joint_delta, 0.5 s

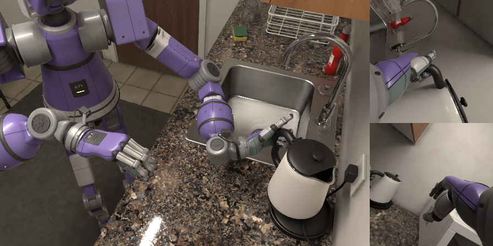R joints 83 34 -67 117 -153 45 -129, 512 75 1223, 50 46 -73, 53 50 68, 52, tips 15 13 124, 21 80 126, 4 80 126, -12 80 122. L joints 39 47 -39 86 131 91 16, 526 508 1115, 84 48 27, 49 -87 2, 0, tips 63 -96 79, 21 -41 74, 5 -42 67, -12 -50 72. Torso joints 517. Camera 918 8 1805, -63 26 -73, 40 92 -1

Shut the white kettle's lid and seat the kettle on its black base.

R498502500502499499501499t500500500i500500500m500500500r500500500 L560466486409505460525500t500500500i501498498m500498499r500500499
